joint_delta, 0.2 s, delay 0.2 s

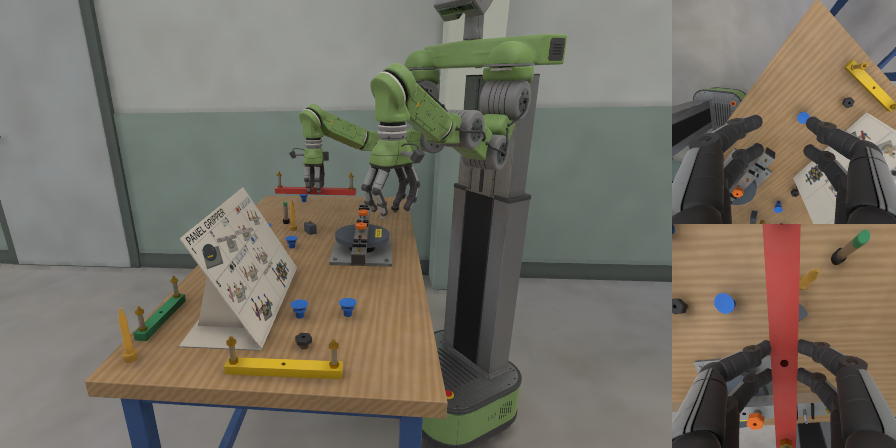R joints 10 -18 97 36 114 154 -128, 491 -268 185, 0 -1 -100, -61 -79 0, 23, tips 19 -19 146, 18 20 146, -18 20 146, -18 -19 146. L joints 17 35 70 13 106 164 -87, 595 354 295, 0 -1 -100, 100 7 0, 48, tips 18 32 147, 18 -32 147, -18 -32 147, -18 32 147. Torso joints 759. Base. Camera 1126 1099 572, -44 -84 -33, -88 47 -2

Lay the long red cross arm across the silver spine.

R333566476474453558620485t500526487i500463480m500463480r500536480 L500499502500500500500501t500500500i500500500m500500500r500501500 B500500500
